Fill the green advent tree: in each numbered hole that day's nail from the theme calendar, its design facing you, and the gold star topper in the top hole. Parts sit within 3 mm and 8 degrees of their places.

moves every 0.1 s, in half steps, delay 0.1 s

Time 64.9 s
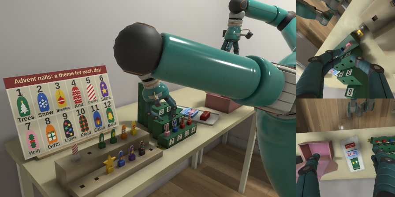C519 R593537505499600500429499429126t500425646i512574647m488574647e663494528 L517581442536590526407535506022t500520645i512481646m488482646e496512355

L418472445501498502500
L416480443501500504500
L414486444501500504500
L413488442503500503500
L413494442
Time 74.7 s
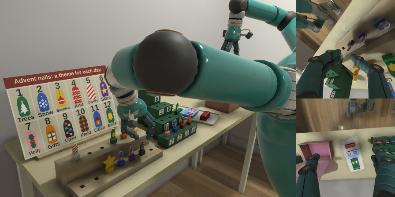C519 R593537504499600500429499429126t500425646i512574647m488574647e663494528 L498588417529591530404529506022t500520646i512481647m488481646e506514331

L499522504t500495500i500505500m500504500
L501528502t500495500i500505500
L500528500t500495500i500505500m500504500
L500520500t500495500i500505500m500504500
L500514500t500495500i500505500m500504500
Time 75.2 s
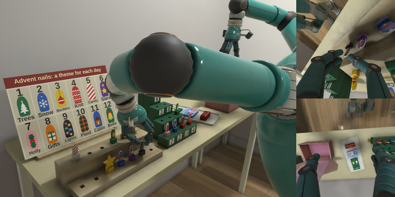C519 R592537504499600500429499429126t500425646i512574647m488574647e663494528 L498594417530591530405529506011t500514646i512487647m488486646e505515333

Lt500495500i500505500m500504500
Lt500495500i500506500m500504500
L500500500t500495500i500506500m500504500
Lm500504500
Lt500500499i500501499m500505500
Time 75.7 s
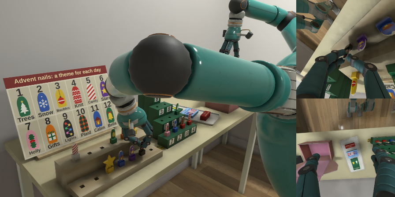C519 R592537504499600500429499429126t500425646i512574647m488574647e663494528 L498595417529591530404529506000t500508646i512493648m488491646e505515333

Lt500498499i500503499m500499500
L500498500t500495498i500506498m500501499
L500488500t500492497i500507497m500502498
L500476500t500493497
L501462504
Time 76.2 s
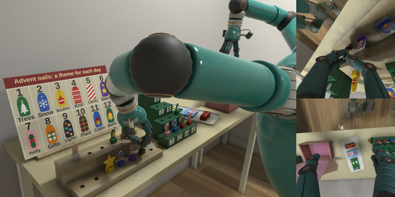C519 R592537504500600500429499429126t500425646i512574647m488574647e663494528 L498593417529591530404529506000t500506645i512493647m488494645e505515333

L507452512t500495498m500501500
L520452537499500498500
L533458562499502496500e476496545
L543466578496502495500e469492562
L545470584
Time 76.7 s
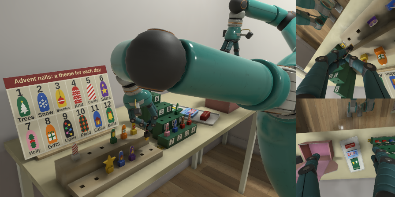C519 R592537504500600500429500429126t500425646i512574647m488574647e663494528 L505580429532590529405531506000t500506645i512493647m488495645e501513340

L545474584497500497500
L546476585497500497500
L548482587496500495500
L548484587
L547488587499502496500
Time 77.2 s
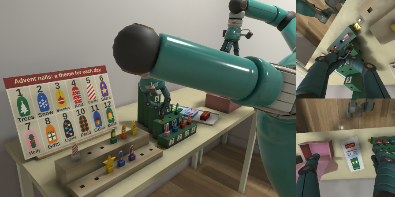C519 R592537504500600500429500429126t500425646i512574647m488574647e663494528 L516575451534590526406534505000t500506645i512493647m488495645e495512358

L544494580499502496500
L533508561499500496500e499500568
L520518537
L508514516
hold
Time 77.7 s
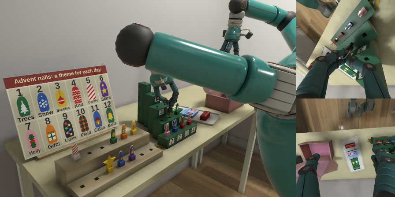C519 R592537505500600500429499429126t500425646i512574647m488574647e663494528 L525576467537590524407537505000t500506645i512493647m488495645e493513379

hold
L499500498
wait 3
L499500498
hold
hold
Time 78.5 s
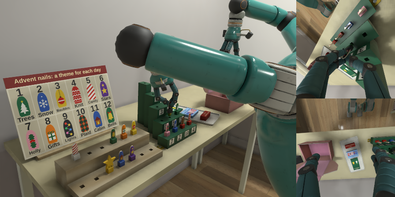C519 R592537504499600500429499429126t500425646i512574647m488574647e663494528 L525576467537590524407537505000t500506645i512493647m488495645e493513379

hold
L500504500500498500500
L500506500497494499500
L500508500
L501510502
L500514500
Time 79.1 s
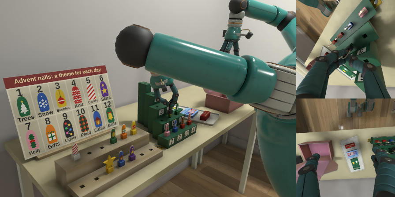C519 R592537504499600500429499429126t500425646i512574647m488574647e663494528 L525578467537590524407537502000t500506645i512493647m488495645e493513379

L500516500
L500516500
L500514500
L500508500
hold
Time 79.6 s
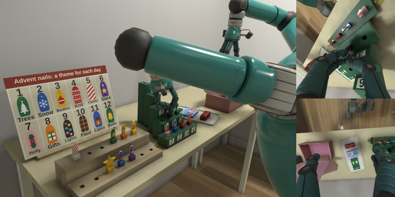C519 R592537504499600500429499429126t500425646i512574647m488574647e663494528 L525582467537590524407537502000t500506645i512493647m488495645e493515380

hold
Lt500498499i500504499
L500500500t500501500i500501500m500501500
Lt500502500i500498500m500498500
Lt500503500i500497500m500497500
L500498500t500504500i500496500m500495500
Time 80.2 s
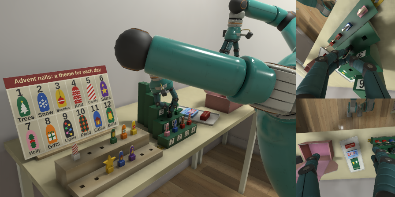C519 R593537504499600500429499429126t500425646i512574647m488574647e663494528 L525582467537590524407537502000t500507645i512492648m488495645e493515380

L500496500t500509500i500492499m500491500
L500486500t500512500i500490499m500489501
L497474499i500492499
L488460490t500509500
L473452473503500501500t500504500
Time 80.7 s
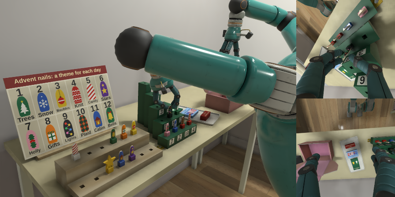C519 R592537504499600500429499429126t500425646i512574647m488574647e663494528 L525579467537590524407537503017t500518645i512483647m488484646e493514379

L453460451t500501500
L435474432501500502500t500499500
L426486425501500502500
L423492424e512496428
L423496424501502502500
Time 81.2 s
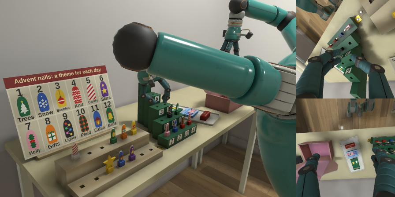C519 R592537504499600500429499429126t500425646i512574647m488574647e663494528 L511570453535590526407536503022t500521645i512481647m488482646e494512363

L423498424501502504500
L423502424501500504500
L423502424
L423504424501500502500
L423506424
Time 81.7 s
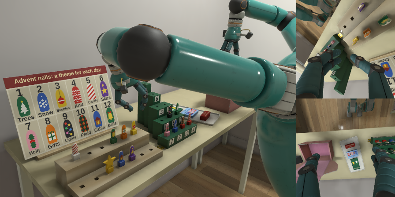C519 R592537504499600500429499429126t500425646i512574647m488574647e663494528 L490569431533590527406534504022t500520645i512481647m488482646e499513346

L423506424503500503500
L423508424
L426510425501500502500
L425512427501502504500
L424514425
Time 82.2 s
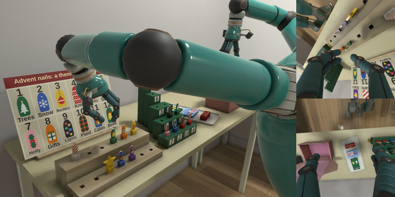C519 R593537504499600500429499429126t500425646i512574647m488574647e663494528 L469571410532590529405532505022t500520645i512481647m488482646e502514338

L427518428501500502500
L440522441501500502500e492506513
L457522458e495500515
L477512478499500503500e496502508
hold
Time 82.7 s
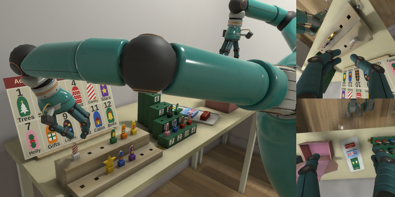C519 R592537504499600500429499429126t500425646i512574647m488574647e663493528 L451576393531590531405530506022t500520645i512481647m488482646e500516341

hold
hold
hold
L500512500t500496500i500504500m500503500
L500524500i500505500m500504500
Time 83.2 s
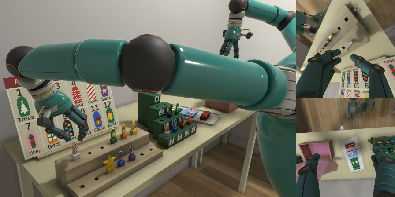C519 R592537504499600500429499429126t500425646i512574647m488574647e663494528 L450577392530591530405529506022t500520645i512481647m488482646e500516341

L501530502t500496500
L501528502t500496500i500505500m500504500
L500522500t500496500i500505500m500504500
L500514500t500496500i500505500m500504500
L500508500t500496500i500505500m500504500
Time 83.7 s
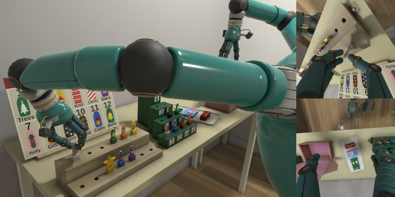C519 R592537504499600500429499429126t500425646i512574647m488574647e663494528 L450584392530591530405530506010t500514645i512488647m488487646e499518341

Lt500496500i500505500m500504500
Lt500496500i500505500m500504500
Lt500496500i500505500m500504500
Lt500496500m500504500
Lt500499500i500501499m500500499
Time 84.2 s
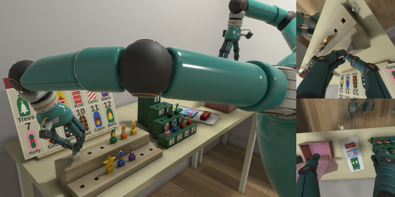C519 R592537504499600500429499429126t500425646i512574647m488574647e663494528 L450584392530591530405529506000t500509645i512493647m488493646e499518341

L500498500t500497498i500504498m500501499
L500486500t500496497i500505497m500502498
L500472500t500495498i500506498
L500452500m500502500
L503434503
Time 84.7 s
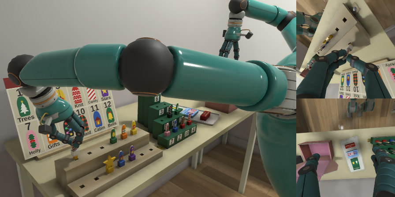C519 R592537504499600500429499429126t500425646i512574647m488574647e663494528 L451580392530591530405530506000t500507645i512494647m488495645e500518341

L523438522
L545450543m500501500
L563466562499500498500
L571478572497500497500
L575488577
